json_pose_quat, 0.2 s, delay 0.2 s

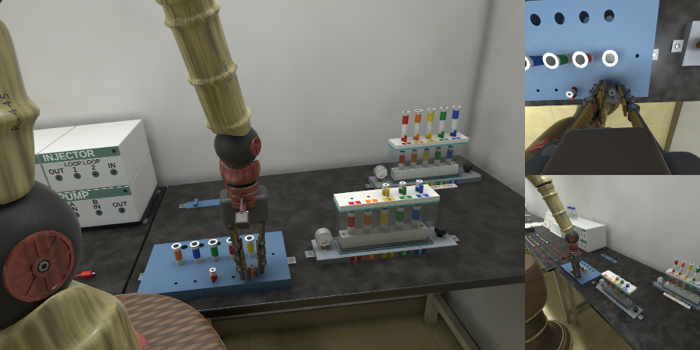R 313 -289 855, 1 1 -100, -29 -96 -1, 26. Base. Camera -278 -142 1352, 86 -28 -43, -35 -93 -9
{"arm": {"position": [0.313, -0.289, 0.855], "rotation": [0.003, -0.989, 0.146, -0.003], "gripper": 0.026}, "base": [0.000, 0.000, 0.000]}

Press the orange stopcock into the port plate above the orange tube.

{"arm": {"gripper": 0.000}}
